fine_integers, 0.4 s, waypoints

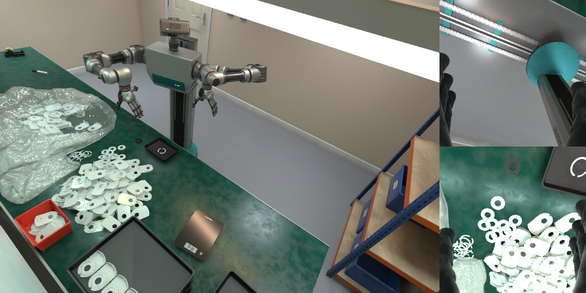R 558 -28 1018, 0 0 -100, 0 100 0, 126, tips 0 -75 145, 23 74 147, 0 74 147, -23 74 147. L 322 361 1040, 0 0 -100, 0 -100 0, 126, tips 0 76 145, 23 -74 147, 0 -74 147, -23 -74 147. Base. Camera 1487 756 1833, -73 -16 -66, -33 93 14
55768,-2762,101769,-1,-31410,7,12610,0,-7530,14509,2303,7361,14675,0,7361,14675,-2303,7361,14675,32202,36106,103988,31409,4,23,12610,0,7575,14485,2303,-7409,14653,0,-7409,14653,-2303,-7409,14653,0,0,0

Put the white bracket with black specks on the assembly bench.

55788,-2752,101760,2,-31415,4,12610,0,-7528,14510,2303,7360,14675,0,7360,14675,-2303,7360,14675,32223,36120,103977,31414,7,-3,12610,0,7575,14485,2303,-7409,14653,0,-7409,14653,-2303,-7409,14653,-1155,-3442,643
